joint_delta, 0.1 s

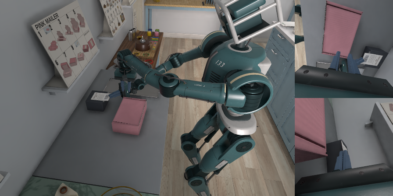R joints 46 35 -70 65 51 17 102, 671 -171 79, 85 52 -8, 10 -1 100, 0. L joints 86 -14 -75 38 74 -95 -50, 559 -81 198, 3 -1 -100, 98 -17 3, 24. Torso joints 419. Base. Camera 440 847 869, 0 -78 -62, -100 0 0

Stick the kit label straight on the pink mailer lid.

R474512532538509481468501 L500501500503500499502500 B500500500
